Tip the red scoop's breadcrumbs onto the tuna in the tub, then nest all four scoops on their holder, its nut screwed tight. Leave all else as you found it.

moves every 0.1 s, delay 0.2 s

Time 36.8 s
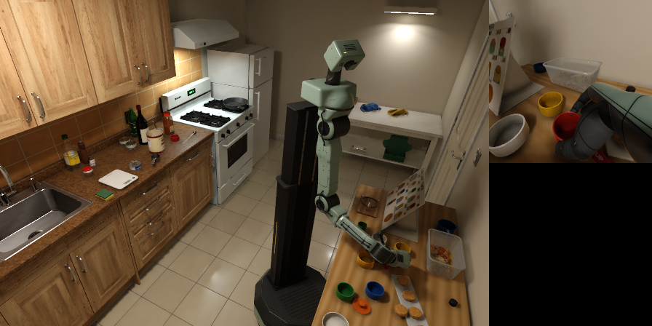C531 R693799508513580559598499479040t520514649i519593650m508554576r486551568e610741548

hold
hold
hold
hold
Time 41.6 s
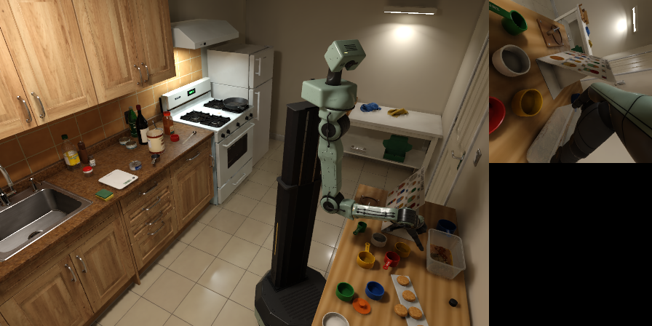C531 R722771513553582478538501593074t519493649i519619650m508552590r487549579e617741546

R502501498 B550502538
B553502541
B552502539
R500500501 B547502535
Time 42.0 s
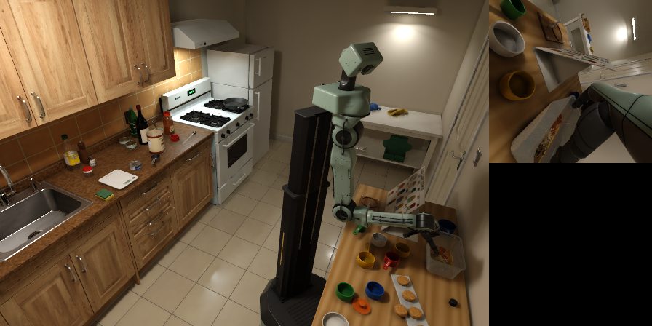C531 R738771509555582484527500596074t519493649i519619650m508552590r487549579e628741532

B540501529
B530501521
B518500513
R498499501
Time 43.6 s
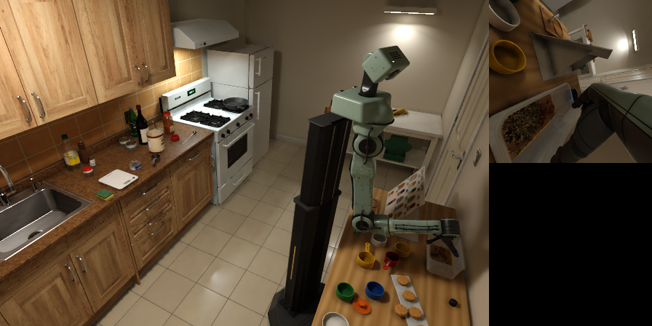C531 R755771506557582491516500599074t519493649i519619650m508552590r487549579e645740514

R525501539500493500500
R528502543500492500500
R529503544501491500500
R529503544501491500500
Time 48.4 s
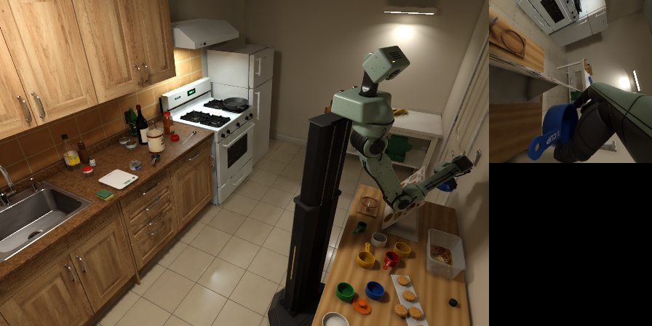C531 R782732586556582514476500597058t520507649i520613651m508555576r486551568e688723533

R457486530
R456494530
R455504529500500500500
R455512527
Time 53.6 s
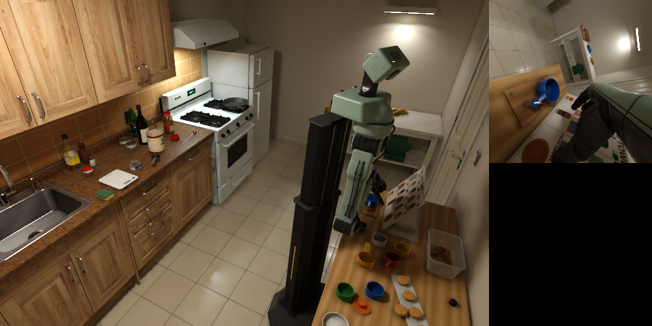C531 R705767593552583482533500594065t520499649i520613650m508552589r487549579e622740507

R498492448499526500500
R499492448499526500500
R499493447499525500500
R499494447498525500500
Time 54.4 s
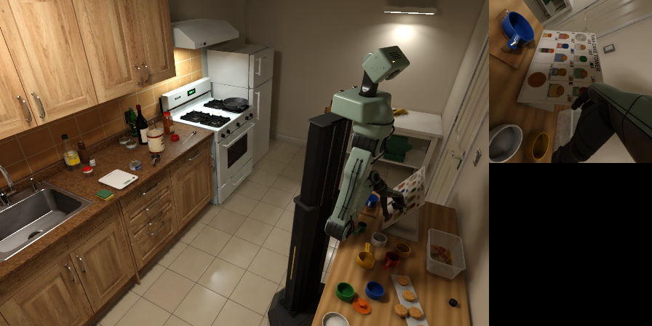C531 R702761546524584452589500545066t520498649i520614650m508553590r487548580e609736495

R499498447499525500500
R499498448498525499500
R499499450498524500500
R500499453499522500500
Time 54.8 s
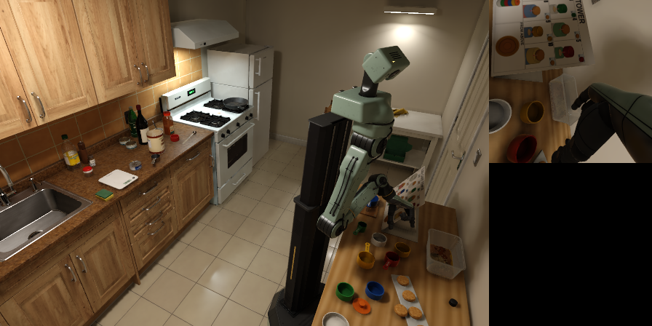C531 R701759522504585447600501508066t520498649i520614650m508553590r487548580e602735499

R500500453499521500500
R500500453499521500500
R500501453498521500500
R500502454498521500500
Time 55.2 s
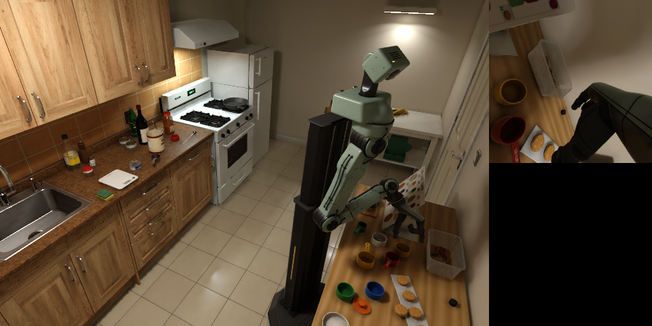C531 R699759501486585449597501475066t520498649i520614650m508553590r487548580e599736510

R500502453499521499500
R500502452499522499500
R500503450499523500500
R500505447499523500500
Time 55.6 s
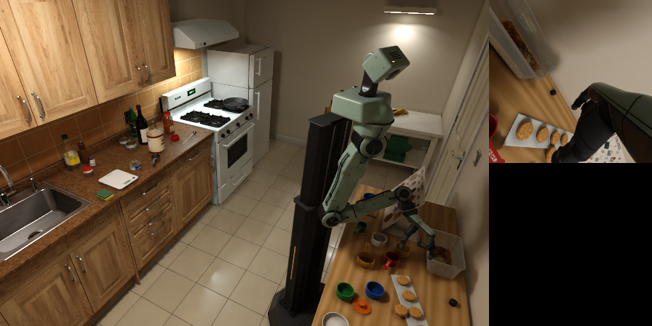C531 R698760481471585456584501445066t520498649i520614650m508553590r487548580e606738520

R499507445499524500500
R499509444498524500500
R499511444498524500500
R498516446499524500500
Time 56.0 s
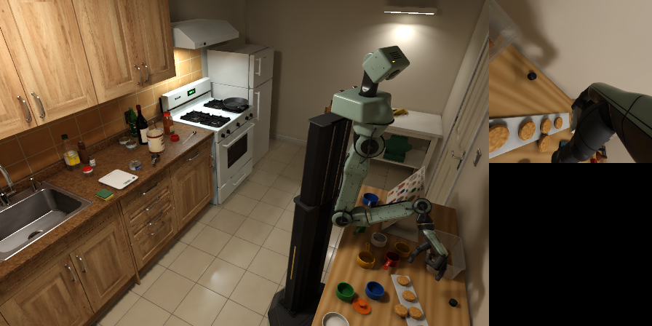C531 R697762458457585470558501419066t520498649i520614650m508553590r487548580e622741523

R499521449499522500500
R499528456499518500500
R499536467498514500500
R499537481498508500500
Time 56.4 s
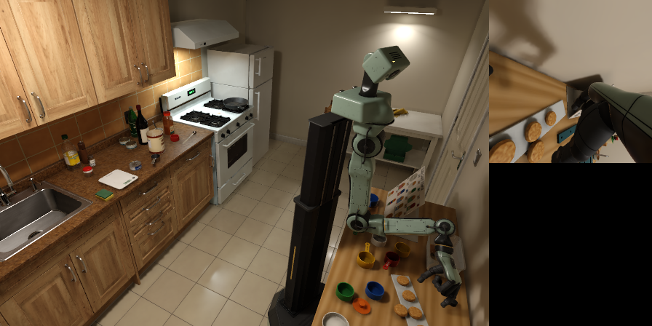C531 R696770436449585487527501404066t520499649i520614650m508553590r487548580e640741515

R500530492499503500500
R500519498
hold
hold
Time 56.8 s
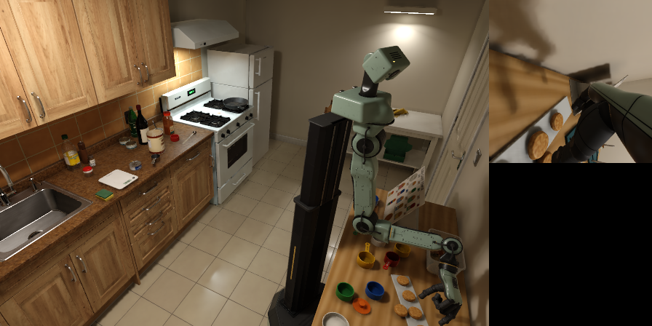C531 R695784429447584492516501401066t520499649i520614650m508553590r487548580e646740511

hold
B498500501
B492500503
R500500501 B482500506
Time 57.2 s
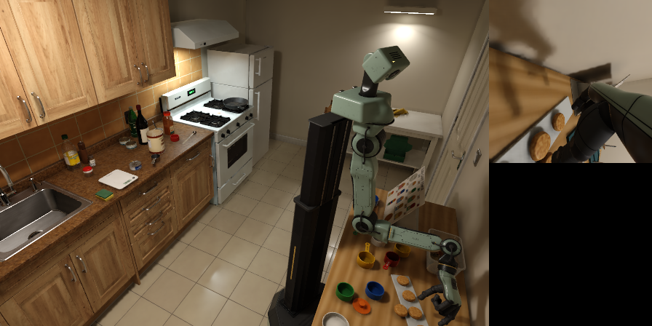C531 R695785429447585492516500401066t520499649i520614650m508553590r487548580e645740511

B473500508
B465500510
B457500513
B451500517
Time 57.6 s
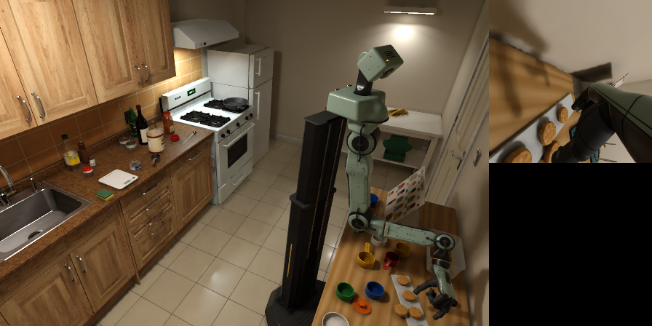C531 R693786438448585490519500402066t520499649i520614650m508553590r487548580e642740517

B447499520
B443499522
B441499521
B440499522
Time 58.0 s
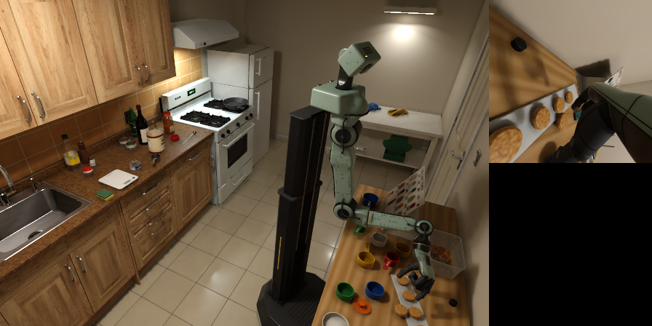C531 R684785460448585487525500403066t520499649i520614650m508553590r487548580e630740535

R500500500 B441499523
B444499522
B448499520
B453499518
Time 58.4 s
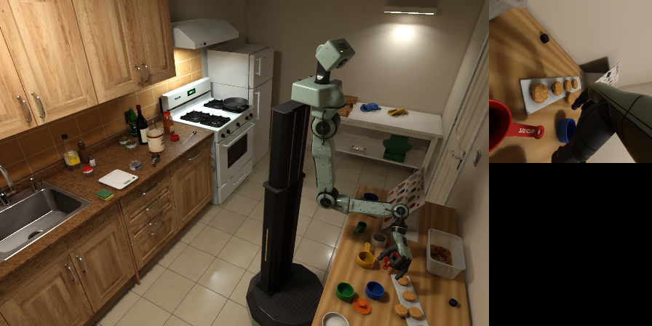C531 R672785485449585484531500405066t520499649i520614650m508553590r487548580e613740556

R500500499 B460499515
B468500512
B476500508
B485500507
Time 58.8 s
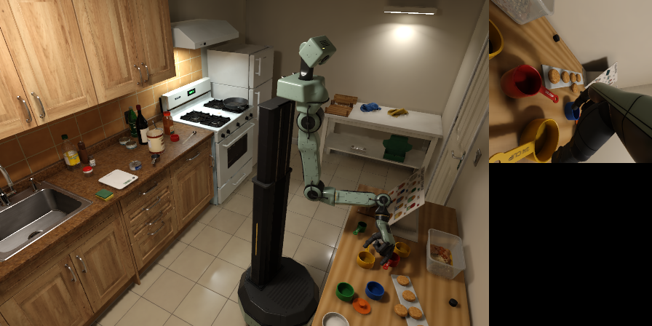C531 R663785504451585481536500407066t520499649i520614650m508553590r487548580e599740572

B494500504
hold
hold
R501507499t500502500i500496500 B500500500
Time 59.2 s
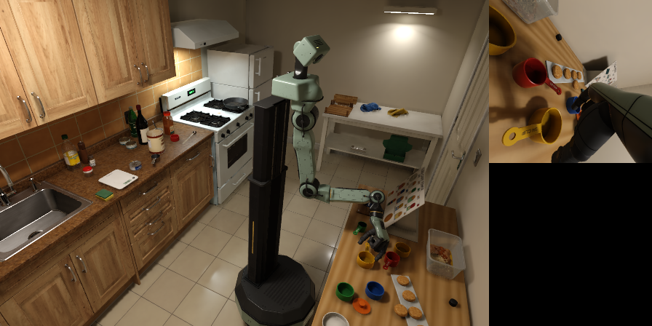C531 R660785508451585480537500407066t520499649i520614650m508553590r487548580e593740577

R500514500t500501500i500497500
R500518500t500506501i500493501m500500498r500500498
R501520499t500501500i500497500m500499500r500500499
R501519499t500503500i500495500m500500501r500500501
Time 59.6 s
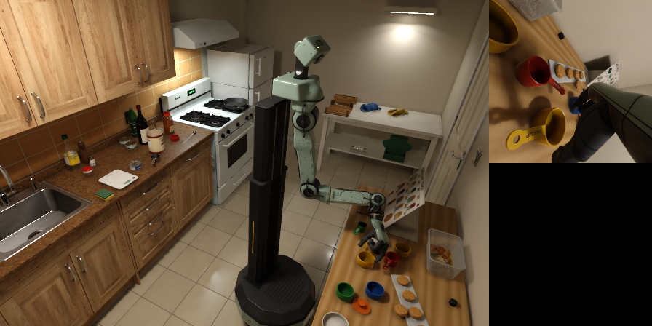C531 R660789508450585480537500407063t520500649i520611650m508553590r487548580e594740577

R500515499i500497500m500500501r500500501
R499507500t500502499i500495500
Rt500503500i500495500
R500500501t500503500i500496500
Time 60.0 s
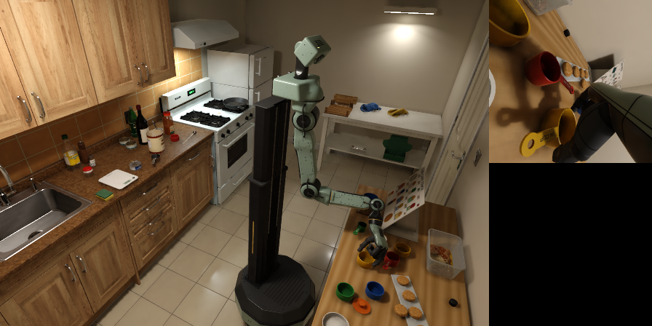C531 R660797507450584480537500407056t520503649i520605650m508552590r487548580e594740577

Rt499502500i500499500
Rt499506500i500494500m500500498r500500499
Rt501511500i501489500m500499496r500500496
Rt501513500i501487499
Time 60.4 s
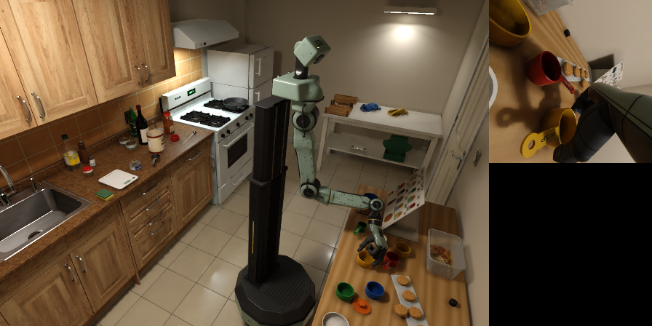C531 R660797507451585480537500407054t519505649i520602650m508552590r487548580e594740577

Rt501513500m500500496r500500496
R500498500t501514500i501486499m500500496r500500497
R501491503500498500500m500500496r500500497
R503483507500494500500m500500496r500501497
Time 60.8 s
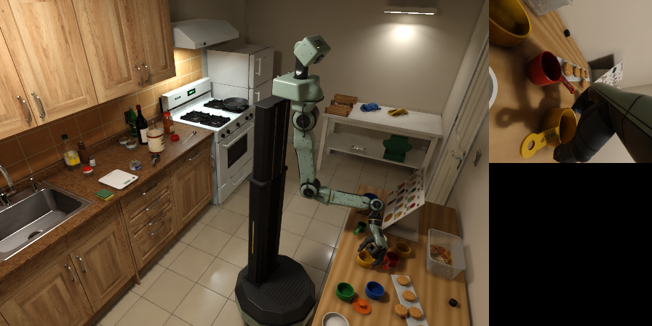C531 R660797508451585480537500407051t520506649i520601650m508552585r487548575e594740577

R506481516500488500500
R509482526500483500500m500500496r500501497
R511484535500478500500
R512486540500473500500m500501497r500501497
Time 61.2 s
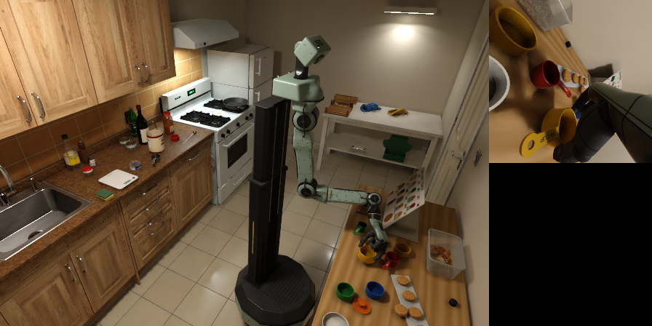C531 R663790512454585474549500413051t520506649i520601650m508552580r487549572e590741579

R512487542500471500500
R513488542500471500500
R513489542501470500500t500515500m500501499r500501499
R513491542501470500500
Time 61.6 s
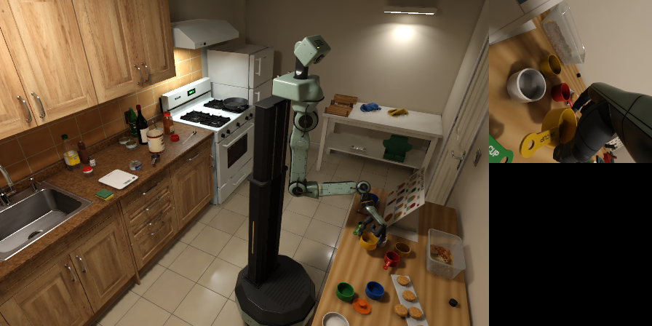C531 R669783529468584457580500440052t520506649i520601650m508553577r487551568e578742583

R513491542500470500500
R513492541500470500500
R512492541501471500500
R513492541501471500500
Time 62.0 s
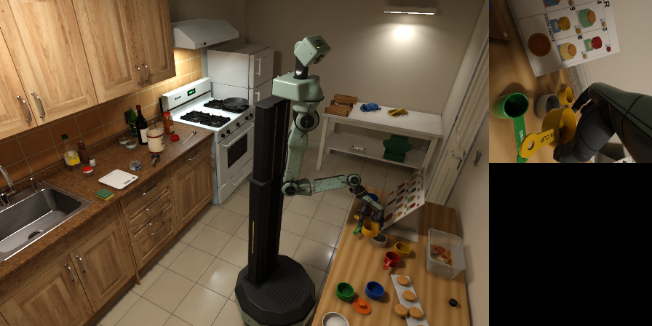C531 R676779547490584446598500482052t520506649i520601650m508554576r487551568e567741584

R513493540501470500500
R513494540501470500500
R513494540501470500500
R514494539502470500500
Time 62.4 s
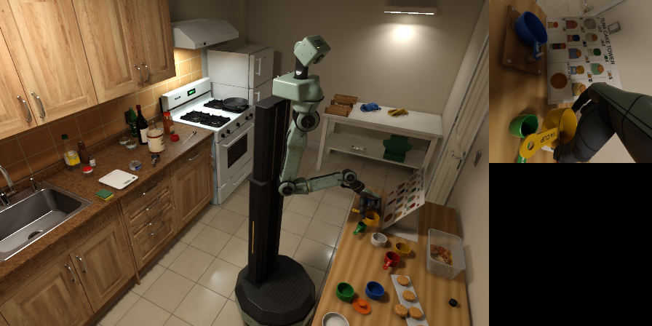C531 R682776565514584447596501526052t520506649i520601650m508554576r487551568e562740583

R514494539502470499500
R514495539501470499500
R515496539501470500500
R515497538501470501500
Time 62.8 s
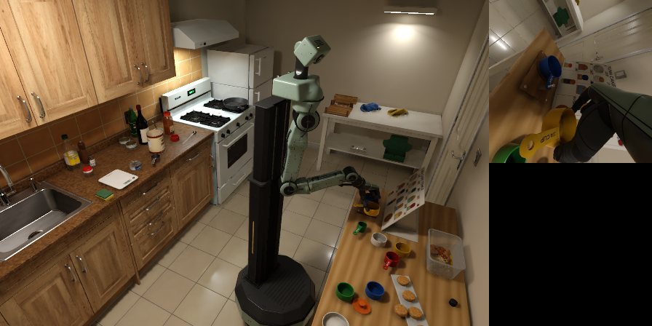C531 R689773583536583459575500566052t520506649i520601650m508554576r487551568e564741583

R515497538501469500500
R515498538502469500500
R516498538501470500500
R516500538501470501500
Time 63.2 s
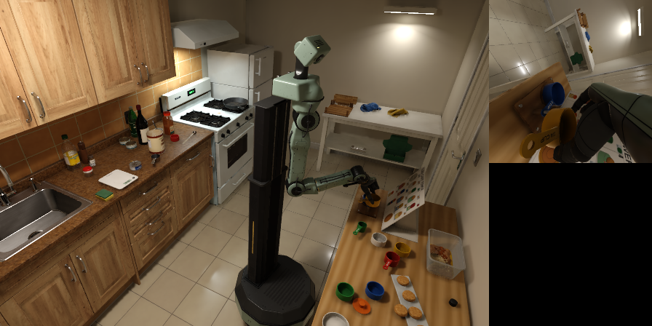C531 R696771601551583479538501593052t520506649i520601650m508554576r487551568e574742583

R516503537501471501500
R516505534501472500500
R513510529501476500500
R510515523501482501500
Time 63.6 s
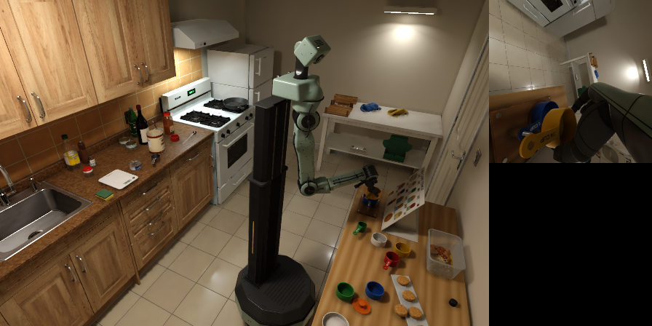C531 R703772619555583502494501600052t520506649i520601650m508554576r487551568e592741584

R506519514501489501500
R502518505
R500511501500499500500
R500503500500499500500
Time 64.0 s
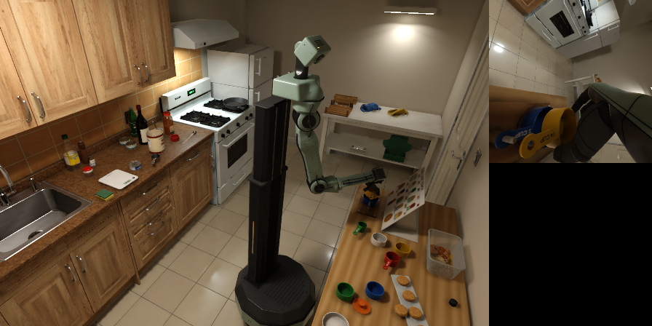C531 R707779628553584516472500596052t520506649i520601650m508554576r487551568e604738585

hold
hold
R501505500500501501500
R501509500499501502500
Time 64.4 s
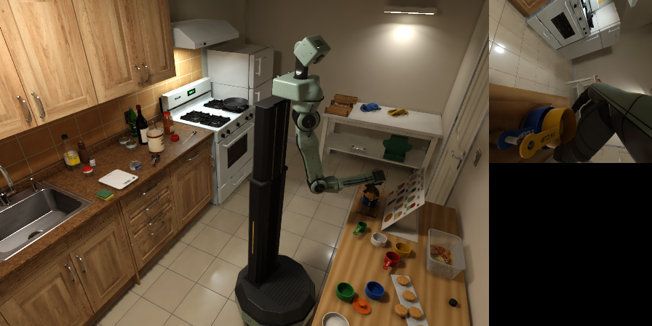C531 R707781628553583516471500596052t520506649i520601650m508554576r487551568e605738585

R501511500499501502500
R500512500
R499513500
R499512500
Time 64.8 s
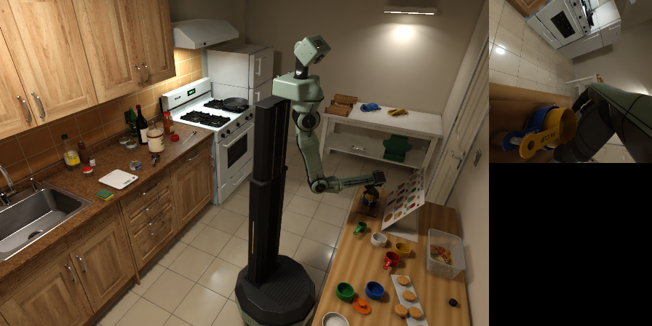C531 R708785628551585515472500596052t520506649i520601650m508554576r487551568e606738585

R500511500
R500510500
R500506500
hold
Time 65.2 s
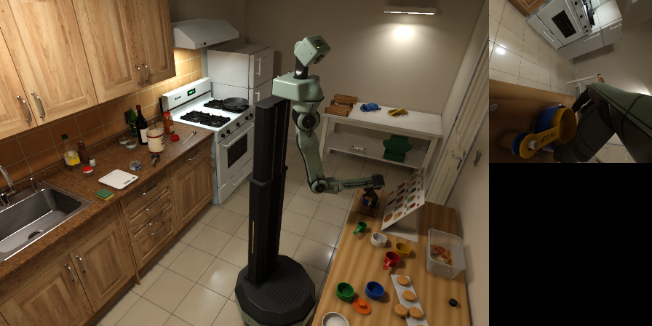C531 R707790628551585515472500596052t520506649i520601650m508554576r487551568e606738585

hold
hold
R500502500t501507500i501493500
Rt501500500i501500500
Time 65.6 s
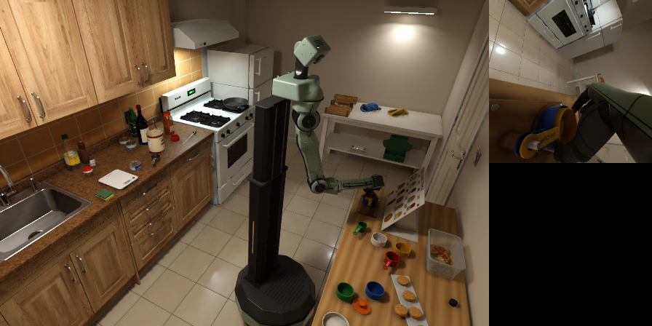C531 R707791628551585515472500596052t519506649i519601650m508554576r487551568e606738585

Rt500499500i500501500
R500501500
R500500500t500499500i500501500
R500498499i500501500
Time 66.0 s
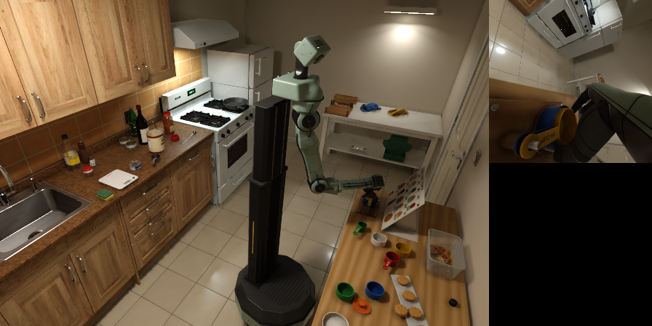C531 R707791628551585515472500596055t519504649i519602650m508554576r487551568e606738585

R500491496t500495500i500505500m500500501r500500501
R499484490500501500500t500499500i500504500m500499504r500499503
R497482475500502500500i500503500m500500507r500498507
R495484461500502500500t500503500m500500507r500497508
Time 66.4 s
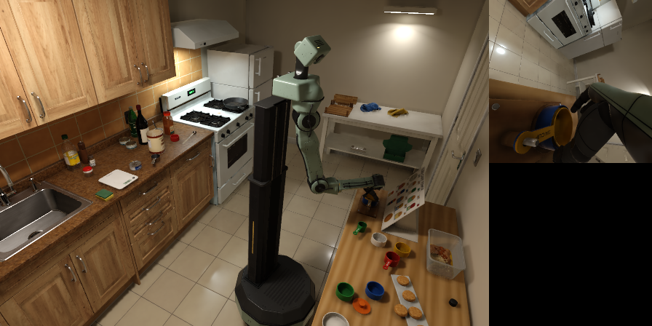C531 R707788627551585515472500596059t519501649i519605650m508554576r487551568e605738585

R494487452500503500500t500503500m500500507r500499506
R494491449500504500500m500499506r500499505
R494495448500503500500m500499505r500500503
R494496447500503500500
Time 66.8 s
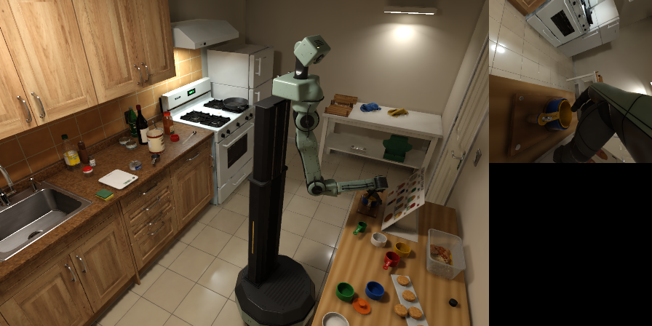C531 R705782609552585513476500597057t519504649i519607650m508553586r487549577e602739582

R494497447499504500500r500500501
R494498447499504500500
R494498447499504500500
R495498447499504501500
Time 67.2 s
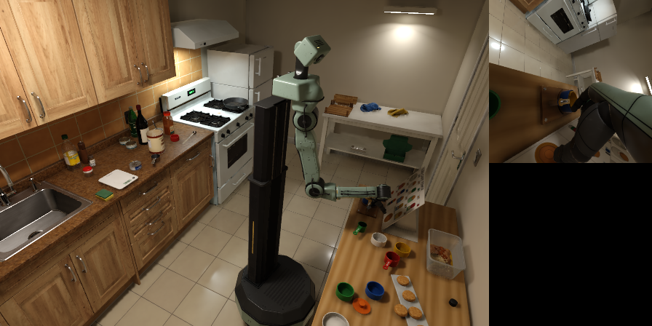C531 R702780586553584511481500598056t519505649i519607650m508552589r487548579e600739577

R495499447499503501500
R494500447499503500500
R494500446500504500500
R493501447500504500500
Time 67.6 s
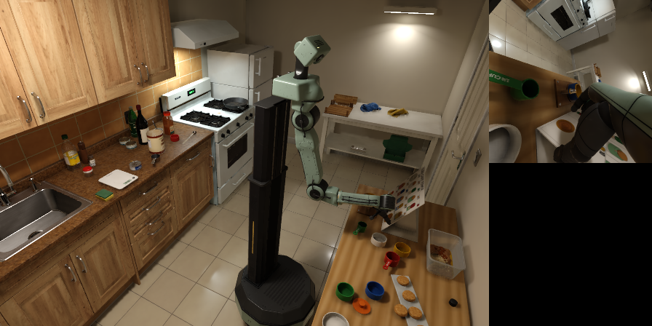C531 R699780562553584508486500599056t519505649i519607650m508552589r487548580e602738570

R494501446499504500500
R494502446499504501500
R494502447499504501500
R494503448499503500500
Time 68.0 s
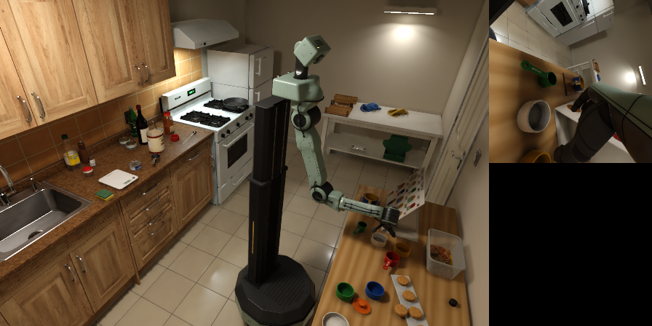C531 R696780539554584506491499600056t519505649i519607650m508552589r487548580e605735561

R494505450499503500500
R494507455499504500500
R496510468
R498511483
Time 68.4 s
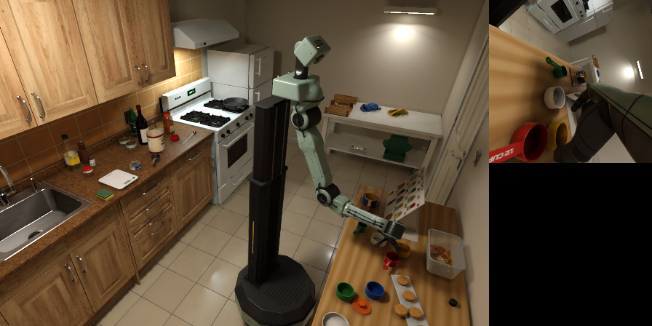C531 R693782516555584503496499600056t519505649i519607650m508552589r487548580e609730549

R500507493499501501500
hold
hold
hold
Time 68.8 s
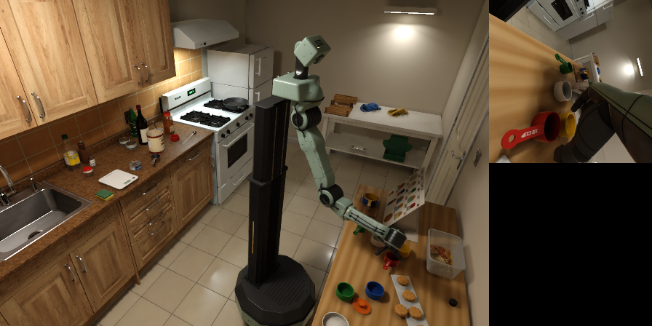C531 R692786509554584502498499600056t519505649i519607650m508552589r487548580e611727543

R500507500t500502500i500497500
R500514500t501501500i501498500
R500518500t501506500i501494500m500500499r500500499
R500519500t500502500i500497500m500500501r500500501
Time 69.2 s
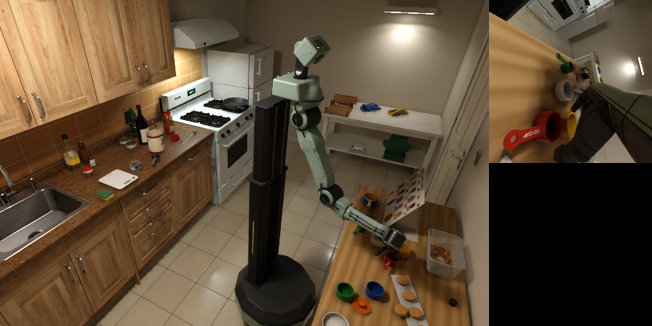C531 R692788509554584501498500600054t519505649i519605650m508552589r487548580e611727543

R500517501t500504500i500495500r500500501
R500512500t500505500i500494500m500500501
R500506500i500494500
R499502500t500505500i500495500r500500499
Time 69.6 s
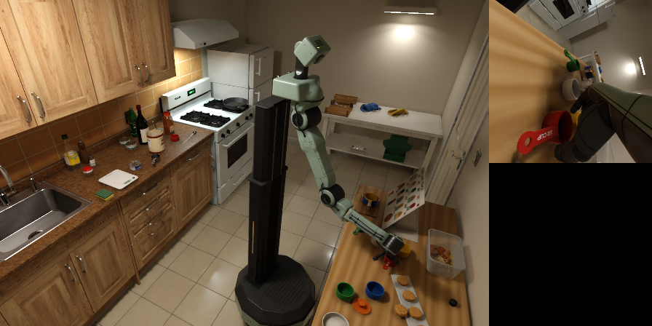C531 R692796509554584501498499600048t519509649i520600650m508552590r487548580e612726542

Rt500501500i500499500
Rt500505500i500495500m500500498r500500498
Rt501510500i501490500m500499496r500500496
Rt501514499i501487499
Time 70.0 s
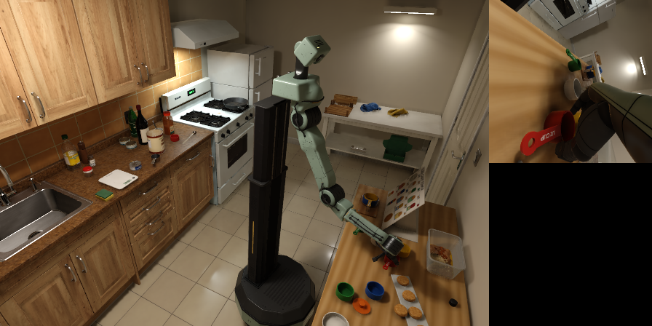C531 R692796509554584501498500600043t519512649i519596650m508552590r487548580e612726542

Rm500500496r500500496
Rt501515499i502486499m500500496r500500497
R500499500t501514499m500500496r500500497
R500490501m500500496r500501497
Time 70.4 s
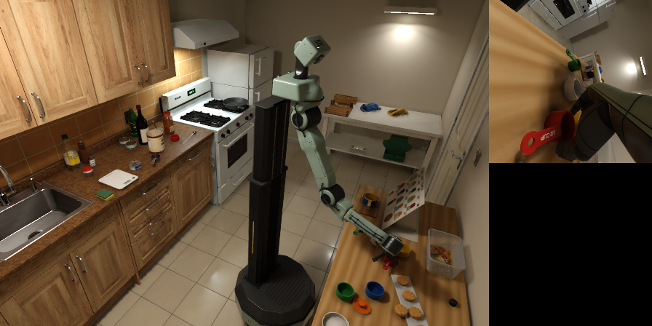C531 R692796509554584501498500600040t519514649i519595650m508552585r487548575e612726542

R501479504m500500496r500501497
R502470513500499500500
R503465524500498500500m500500497r500501497
R504469536500497500500
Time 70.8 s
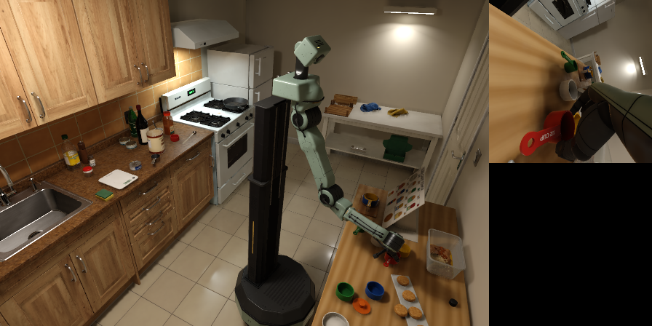C531 R692790510554584501498500600040t520514649i520595650m508552580r487549571e611727543

R506477544500497500500m500501498r500501498
R507483549501497499500
R507486550501496499500m500502499r500502499
R506489550501496500500
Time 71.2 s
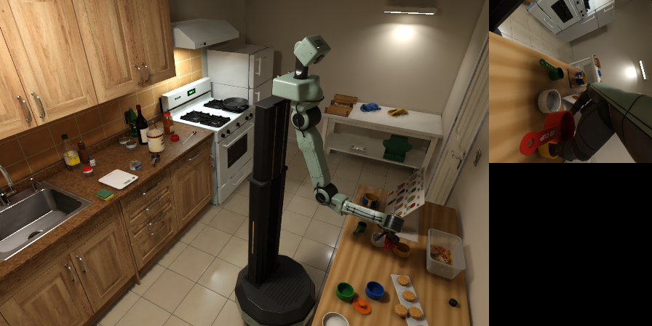C531 R694778527554584502494501600041t519514649i520595650m508552577r487550568e608732553

R506491551501496500500
R506493552501496500500
R506494552501496499500
R507495551501496499500
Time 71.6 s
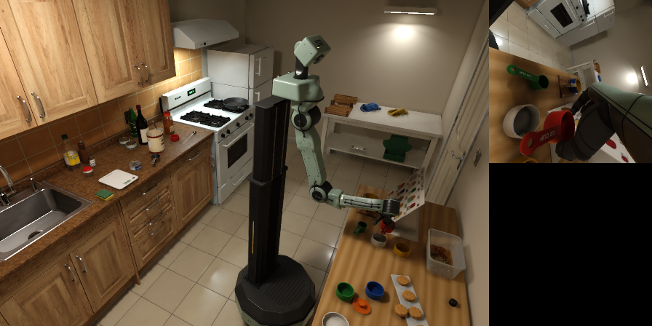C531 R697773550553584505489501599041t519514649i520595650m508554576r487552567e605736563

R506497551501496500500
R507497551501496500500
R507498552501496499500
R507498552501496499500
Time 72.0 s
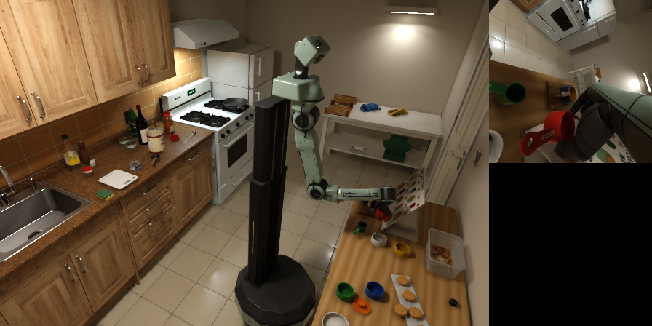C531 R700771573553585508484501599041t520514649i520595650m508554576r487552567e603738572

R506499552501496500500
R506501551501496500500
R506502551501496499500
R507503551501496499500
